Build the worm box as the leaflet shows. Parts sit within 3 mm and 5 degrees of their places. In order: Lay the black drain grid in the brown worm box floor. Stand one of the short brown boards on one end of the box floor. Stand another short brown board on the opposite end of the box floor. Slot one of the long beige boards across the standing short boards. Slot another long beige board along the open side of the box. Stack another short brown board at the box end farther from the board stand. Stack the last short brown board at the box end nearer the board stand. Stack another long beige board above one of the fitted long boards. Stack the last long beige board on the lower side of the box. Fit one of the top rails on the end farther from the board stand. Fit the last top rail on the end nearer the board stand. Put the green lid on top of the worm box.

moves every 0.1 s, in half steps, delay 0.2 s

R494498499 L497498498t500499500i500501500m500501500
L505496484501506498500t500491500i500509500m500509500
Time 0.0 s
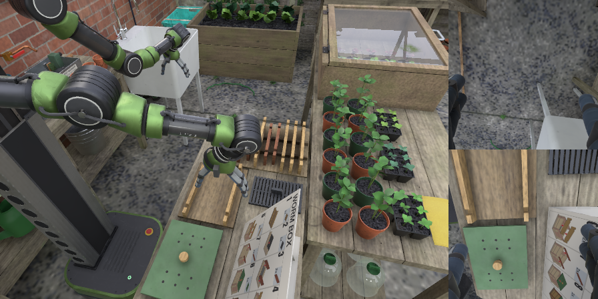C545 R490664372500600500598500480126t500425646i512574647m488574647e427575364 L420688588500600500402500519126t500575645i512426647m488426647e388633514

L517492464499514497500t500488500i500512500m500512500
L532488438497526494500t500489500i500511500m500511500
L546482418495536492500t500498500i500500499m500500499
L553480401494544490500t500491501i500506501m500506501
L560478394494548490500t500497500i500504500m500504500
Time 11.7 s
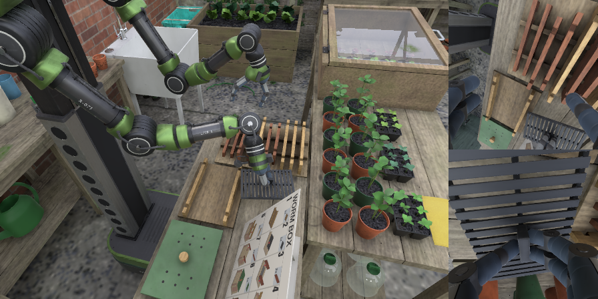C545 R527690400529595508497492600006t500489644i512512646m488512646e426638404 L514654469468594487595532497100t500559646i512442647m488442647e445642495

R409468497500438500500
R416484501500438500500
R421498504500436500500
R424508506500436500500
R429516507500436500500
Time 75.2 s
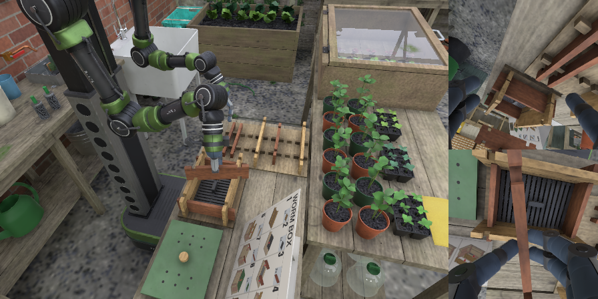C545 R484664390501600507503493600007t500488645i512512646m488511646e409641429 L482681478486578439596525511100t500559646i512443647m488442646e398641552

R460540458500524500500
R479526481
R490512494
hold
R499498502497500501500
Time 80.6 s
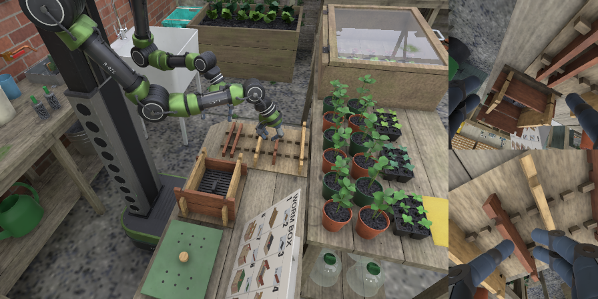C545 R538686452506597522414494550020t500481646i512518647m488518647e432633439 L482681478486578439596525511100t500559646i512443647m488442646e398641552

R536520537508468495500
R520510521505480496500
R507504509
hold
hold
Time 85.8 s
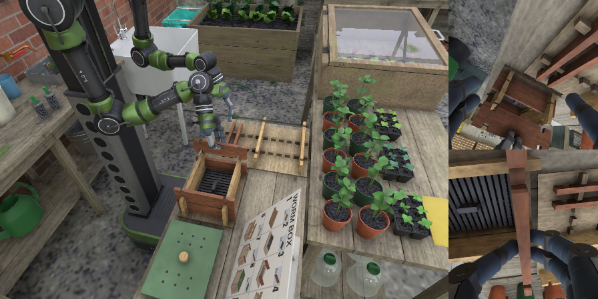C545 R486674429528596499523494597007t500488645i512512646m488512647e392643435 L482681478486578439596525511100t500559646i512443647m488442646e398641552

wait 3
R499500502501500498500m500487494
R499502502502500497500
R497504501
R497508501
R497510501
R497512501
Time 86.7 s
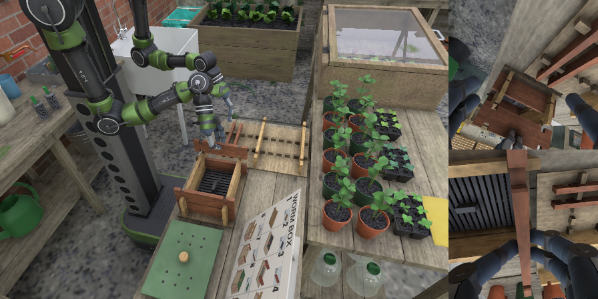C545 R486675429529596500523493597007t500488645i512512646m488512646e392643435 L482681478486578439596525511100t500559646i512443647m488442646e398641552

R497510501
R498510499
R498510499
R497512501
R497512501
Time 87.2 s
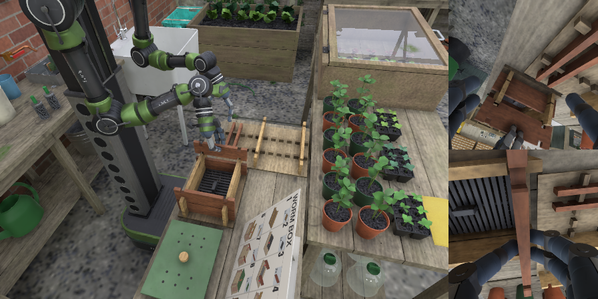C545 R486678429530596500523493597007t500488645i512512646m488512646e391643435 L482681478486578439596525511100t500559646i512443647m488442646e398641552

R499512502
R500510500
R497510501
R497510501
R497512501
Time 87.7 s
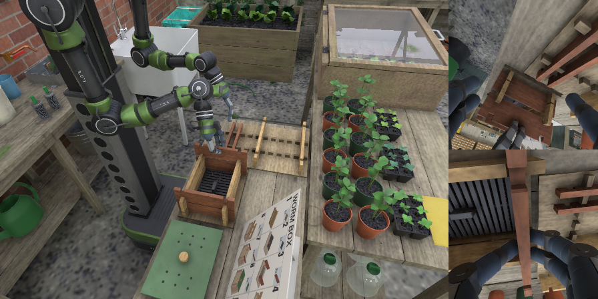C545 R486681429530596500523493597007t500488645i512512646m488512646e390643435 L482681478486578439596525511100t500559646i512443647m488442646e398641552

R498510499
hold
hold
hold
R497500501t500507497i500494498m500493497
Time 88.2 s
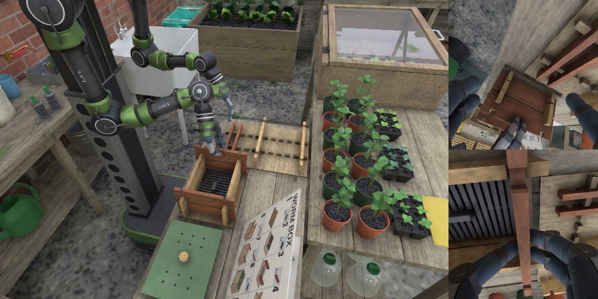C545 R486683429530596500523493597007t500488645i512512646m488512646e390643435 L482681478486578439596525511100t500559646i512443647m488442646e398641552

R497502501t500501500i500499500m500499500
R497500501t500498500i500501500m500501500
Rt500497500i500503500m500503500
Rt500496500i500504500m500504500
hold
Rt500497500m500503500
hold
Rt500498500i500501500
R497494501t500495500i500504500m500504500 L502500501502500501500t500496500i500503499m500505500
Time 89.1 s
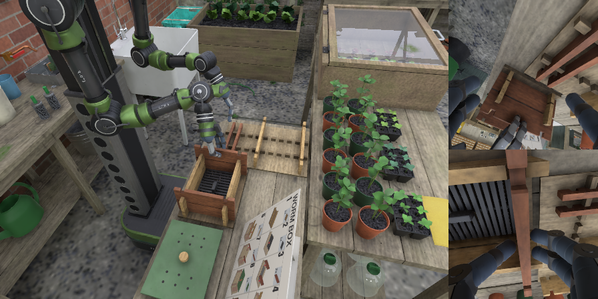C545 R486683429530596500523493597018t500482645i512517646m488517647e390643435 L482681478486578439596525511100t500559646i512443647m488442646e398641552

R498472499t500487500i500513500m500512500 L519502495509504501500t500488500i500510499m500513500
R498446499t500480500i500520500m500520500 L542506488517510498500t500488500i500511499m500513500
R495418492t500475500i500526500m500526500 L569508478526518495500t500488500i500512500m500513500
R491404481t500473500i500528500m500528500 L590512474535524493500t500488500i500513500m500513500
R475406453501500503500t500478500i500523500m500523500 L603514470540528491500t500488500i500513500m500512500
R459422425502500504500 L609516469542530488500t500488500i500512500m500512500
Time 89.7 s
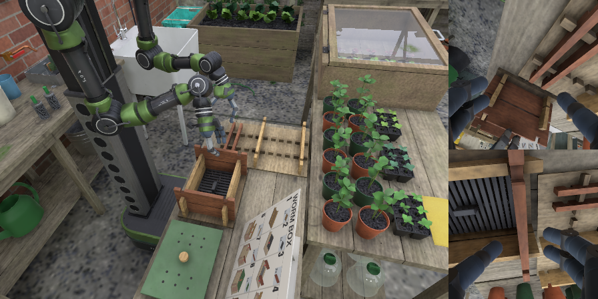C545 R486675429530595500523493597055t500463645i512535647m488535647e391643435 L489682477484583447597524508076t500547646i512453646m488455646e407643547

R446440403501502505500 L610518467542530483500t500488500i500512500m500512500
R438452392501502505500 L607518468542532480500t500488500i500512500m500512500
R438462389500504507500 L599520470537530480500t500488500i500512500m500512500
R436468388502504508500 L589518476533528480500t500495500i500504500m500503500
R438476389501504510500 L571518479525524482500t500495498i500503499m500504499
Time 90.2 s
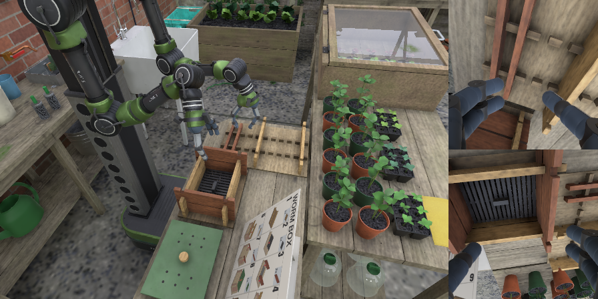C545 R478658412527596501524492597099t500442645i512557647m488557647e390643435 L514687470484597481599514491040t500529646i512471646m488473646e433641530

R437482386501506510500 L553512485518518485500t500496500i500503500m500503500
R437488386502506513500 L530508492511510490500i500504500m500504500
R437492386502508513500
R437496386503508515500 Lt500498500i500501500m500501500
R437502386503508515500 Lt500492497i500505499m500506499
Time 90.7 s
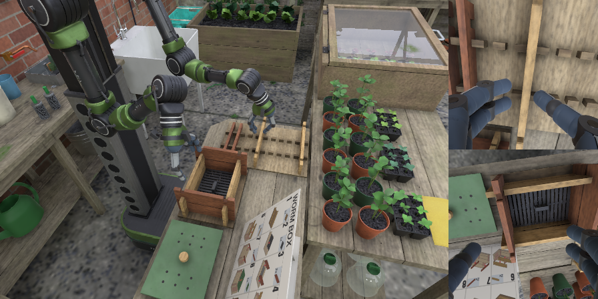C545 R464653386520598503528491596099t500441645i512558647m488558647e391643433 L529691466494600502597506476024t500520645i512479646m488480646e446636520

R435504385503508518500 Lt500498499i500501500m500501500
R437508386503508518500 L499498502t500502500i500501500
R437510386505510519500 Li500500501
R439512387505510519500 Lt500503501
R440512393505510519500
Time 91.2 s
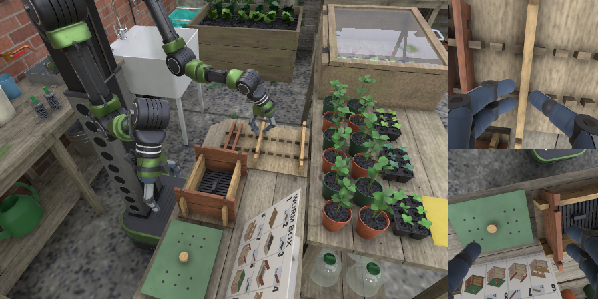C545 R449654360508599506534492594099t500441645i512558647m488558647e398642425 L530691466495600502597505476017t500516644i512482646m488483646e445636520

R446510403504508516500
R455508422504506514500
R466506443501504510500
R481504470
R491500488499502502500
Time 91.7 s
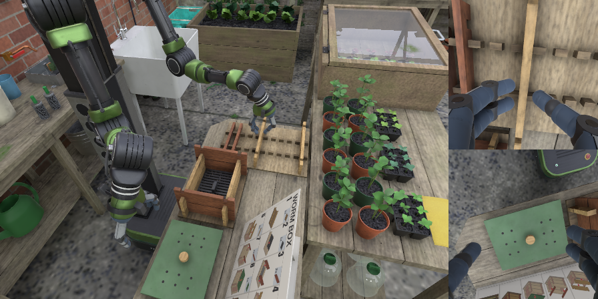C545 R436656337496599511542492591099t500441645i512558647m488558647e404639411 L530691466495600502597505476020t500519645i512482647m488483646e445636520

R498498499
hold
hold
hold
hold
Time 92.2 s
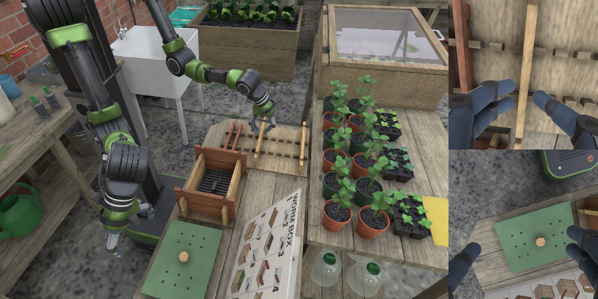C545 R434657332494599511543493590099t500441645i512558647m488558647e404638409 L530691466495600502597505476020t500519645i512482647m488483646e445636520

L498498503
R500498504
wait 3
L498510503
L498524503497502501500
L500534504
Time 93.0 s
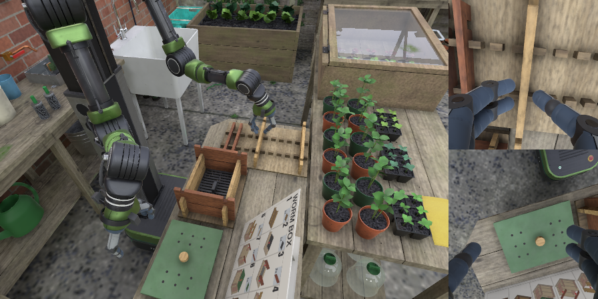C545 R434657333494599511543493590099t500441645i512558647m488558647e405638409 L530691466495600502597505476020t500519645i512482647m488483646e445636521

L500534504
L499530502
L499524502
L499514502
hold
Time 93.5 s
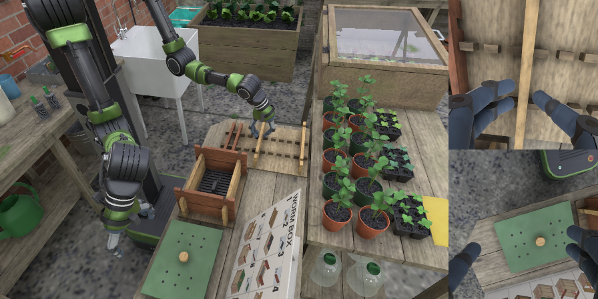C545 R434657333494599511543493590099t500441645i512558647m488558647e405638409 L530697467494600501597506475020t500519645i512482647m488483646e445636521

hold
hold
Lt500496500i500505500m500504500
hold
Lt500495500i500505500
Lt500495500i500506499m500504500
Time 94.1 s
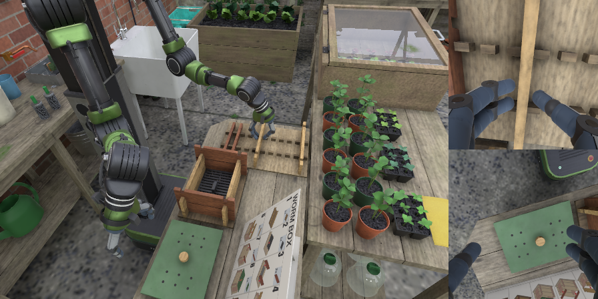C545 R434657333494599511543493590099t500441645i512558647m488558647e405638409 L530699467495600501597506475019t500519645i512483647m488483646e445636521

Lt500496500i500506499m500504500
Lt500501500i500501500
Lt500497499i500502499m500501500
Lt500491496i500507497m500505498
Lt500484493i500511495m500509496
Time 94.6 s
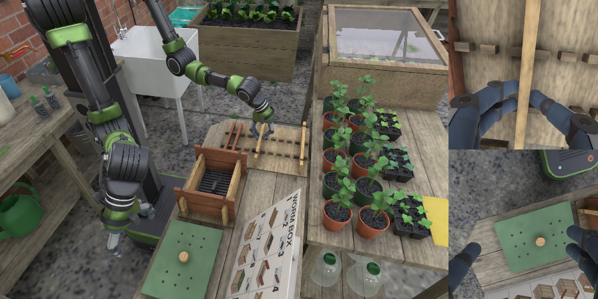C545 R434657333494599511543493590099t500441645i512558647m488558647e405638409 L530699467495600501597506475010t500515646i512488647m488488647e445636521

Lt500484492i500513494m500511495
L499486502t500485493i500513495
L499460502
L497430501t500486494
L496402502
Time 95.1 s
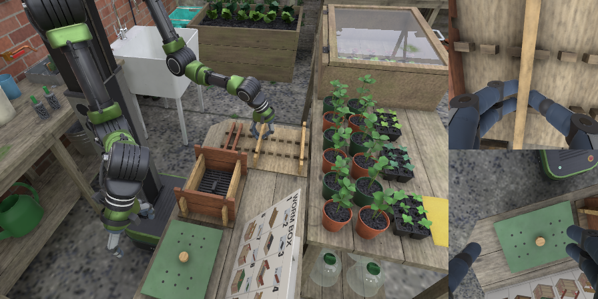C545 R434657333494599511543493590099t500441645i512558647m488558647e405638409 L530699467494600501597506475007t500512644i512489646m488488646e445636521

L494384499
R498498503 L488374493
L479374481
L468378467
L456390453
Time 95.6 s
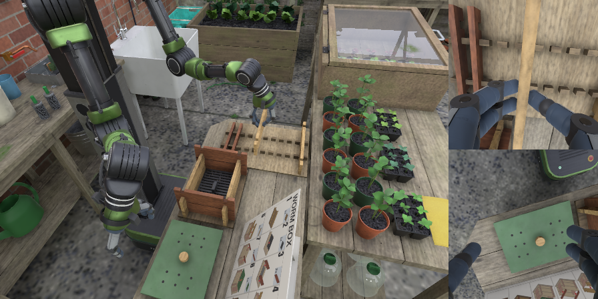C545 R434657333494599511543493590099t500441645i512558647m488558647e405638409 L529678466495600501597505475007t500512644i512489647m488488646e446636520

L439408438
L426432424502500501500
L416458414
L409478409
L407494410
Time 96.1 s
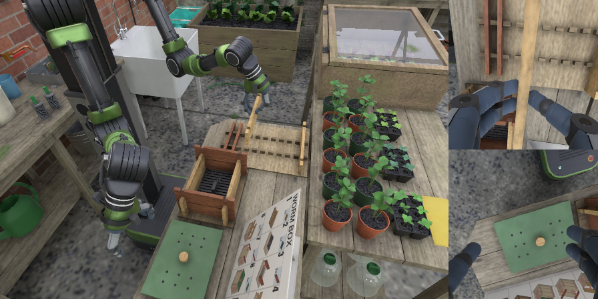C545 R434657333494599511543493590099t500441645i512558647m488558647e404638409 L518655454495600501597505475007t500512644i512489647m488488646e447633513

L402504414
L400508418
L396512420
L394514424
L392518427
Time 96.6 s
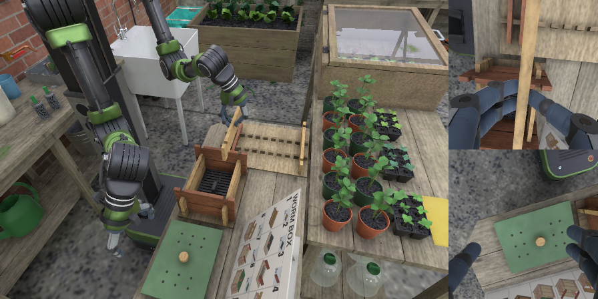C545 R434657333494599511543493590099t500441645i512558647m488558647e404638409 L497654433495600502597506475007t500512644i512489647m488488646e441632504

L392522432499500502500
L394524435
L403526440
L422528452
L447534469
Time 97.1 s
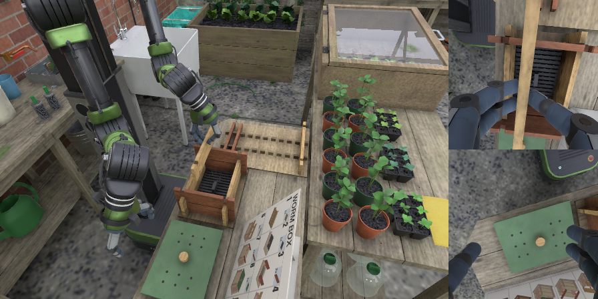C545 R434657333494599511543493590099t500441645i512558647m488558647e405638409 L474658416494600502597506475007t500512644i512489647m488488646e432630497

L470530484
hold
hold
Lt500487495i500513494m500512495
hold
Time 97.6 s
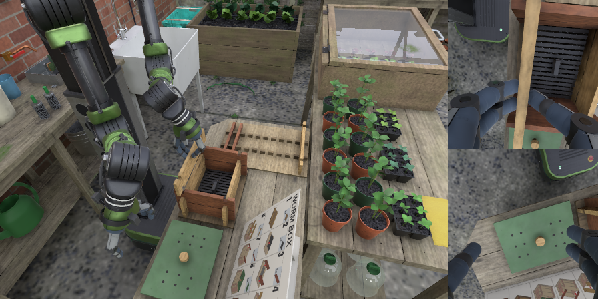C545 R434657333494599511543493590099t500441645i512558647m488558647e405638409 L462665409494600502597506475007t500512644i512489647m488488646e428629494

hold
L499500502502498501500
L500502500503498502500
L500506500503498502500
L499508502
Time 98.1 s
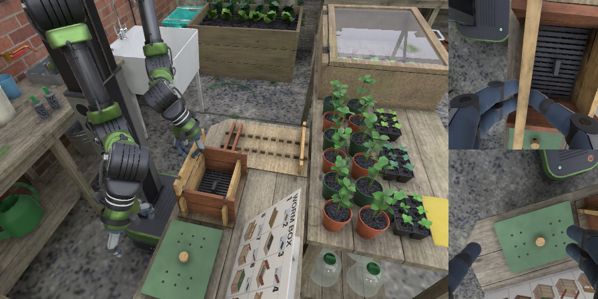C545 R434657333494599511543493590099t500441645i512558647m488558647e405638409 L462665409494600502597506475007t500513645i512489646m488489646e428629494

L499510502
L498512503
L498512503
L498512503
L499510502
